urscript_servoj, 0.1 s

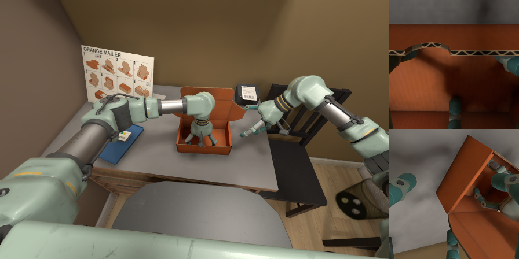R joints 59 45 -57 94 122 -95 -22, 514 -178 119, 0 53 -85, -2 85 53, 101, tips 0 -58 147, 50 29 147, -54 28 147. L joints 71 13 -90 85 102 -101 46, 493 10 17, 1 -1 -100, -52 85 -1, 99, tips 0 59 146, 50 -27 146, -50 -27 146. Torso joints 406. Base. Head 5 52. Camera 97 5 614, 61 6 -79, 9 -100 0
servoj([1.0237, 0.7887, -0.9952, 1.6321, 2.1271, -1.6587, -0.3911]) # right
rq_move(74) # right
set_thumb([0.000, -0.058, 0.147]) # right
set_index([0.050, 0.029, 0.147]) # right
set_middle([-0.054, 0.028, 0.147]) # right
servoj([1.2333, 0.2264, -1.5697, 1.4897, 1.7829, -1.7550, 0.7972]) # left
rq_move(78) # left
set_thumb([0.000, 0.059, 0.146]) # left
set_index([0.050, -0.027, 0.146]) # left
set_middle([-0.050, -0.027, 0.146]) # left
set_torso([0.406])
set_base([0.000, 0.000, 0.0000])
set_head([0.0880, 0.9077])

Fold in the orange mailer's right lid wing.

servoj([0.9723, 0.7917, -0.9755, 1.7756, 2.0161, -1.5977, -0.3086]) # right
rq_move(76) # right
set_middle([-0.049, 0.029, 0.146]) # right
servoj([1.2118, 0.2219, -1.5736, 1.4670, 1.7673, -1.7437, 0.7778]) # left
rq_move(72) # left
set_thumb([0.000, 0.058, 0.146]) # left
set_index([0.051, -0.031, 0.147]) # left
set_middle([-0.051, -0.031, 0.147]) # left
set_torso([0.405])
set_base([0.000, 0.000, 0.0001])
set_head([0.0899, 0.9073])
